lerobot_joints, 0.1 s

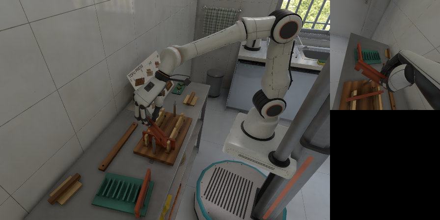R joints -31 5 107 20 47 -68, 494 373 229, 1 0 -100, 40 92 0, 6, tips 22 52 176, 34 79 178, 9 79 178, -14 61 79, -31 60 72. Torso joints 499. Base. Camera 113 884 799, 40 -67 -63, -86 -51 0
{"j1.pos": -31.2, "j2.pos": 5.1, "j3.pos": 106.9, "j4.pos": 19.7, "j5.pos": 47.4, "j6.pos": -67.5, "grip.pos": 4, "thumb_x.pos": 21.9, "thumb_y.pos": 52.2, "thumb_z.pos": 176.1, "index_x.pos": 33.6, "index_y.pos": 79.4, "index_z.pos": 177.7, "middle_x.pos": 8.6, "middle_y.pos": 78.8, "middle_z.pos": 177.6, "ring_x.pos": -14.0, "ring_y.pos": 61.5, "ring_z.pos": 79.1, "little_x.pos": -31.2, "little_y.pos": 59.6, "little_z.pos": 72.1, "t1.pos": 498.8, "forward.pos": 0.0, "left.pos": 0.0, "turn_left.pos": 0.0}

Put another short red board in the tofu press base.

{"j1.pos": -24.7, "j2.pos": 6.5, "j3.pos": 105.4, "j4.pos": 22.8, "j5.pos": 58.0, "j6.pos": -86.9, "grip.pos": 0, "thumb_x.pos": 24.9, "thumb_y.pos": 84.2, "thumb_z.pos": 163.1, "index_x.pos": 30.4, "index_y.pos": 63.8, "index_z.pos": 171.1, "middle_x.pos": 7.5, "middle_y.pos": 62.0, "middle_z.pos": 168.8, "ring_x.pos": -14.2, "ring_y.pos": 61.9, "ring_z.pos": 78.7, "little_x.pos": -30.7, "little_y.pos": 59.6, "little_z.pos": 72.2, "t1.pos": 498.9, "forward.pos": 0.0, "left.pos": 0.0, "turn_left.pos": 0.0}
